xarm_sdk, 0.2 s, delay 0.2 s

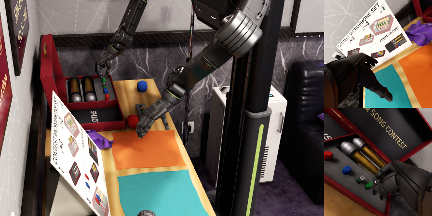R 390 -465 78, 0 0 -100, 98 -19 0, 6, tips 13 29 104, 20 49 106, 6 47 106, -9 36 47, -18 35 43. L 416 225 177, 0 0 -100, -100 0 0, 81, tips 13 10 103, 18 -89 104, 3 -90 105, -11 -90 102, -24 -88 86. Base. Camera 883 1353 911, -35 -81 -47, -92 39 3
right.set_servo_cartesian([389.6, -465.4, 78.2, 180.0, 0.0, 79.1])
right.set_gripper_position(62)
right.move_thumb(12.8, 29.2, 104.0)
right.move_index(19.8, 48.8, 105.5)
right.move_middle(5.9, 46.6, 105.7)
right.move_ring(-8.6, 35.5, 47.3)
right.move_little(-18.2, 34.9, 42.9)
left.set_servo_cartesian([415.5, 225.3, 177.1, 179.9, 0.0, -90.0])
left.set_gripper_position(850)
left.move_thumb(12.7, 10.4, 103.3)
left.move_index(17.7, -89.1, 104.2)
left.move_middle(3.3, -89.6, 105.2)
left.move_ring(-10.5, -90.1, 102.1)
left.move_little(-23.7, -87.9, 85.7)
base.move(0.0, 0.0, 0.0)

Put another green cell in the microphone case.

right.set_servo_cartesian([388.5, -467.5, 76.3, 179.9, 0.1, 79.0])
right.set_gripper_position(0)
right.move_thumb(13.7, 44.9, 98.1)
right.move_index(17.9, 39.5, 102.2)
right.move_middle(4.9, 36.6, 99.7)
right.move_ring(-8.8, 35.0, 47.0)
right.move_little(-17.7, 34.1, 43.5)
left.set_servo_cartesian([415.4, 225.4, 177.2, 179.8, 0.0, -90.0])
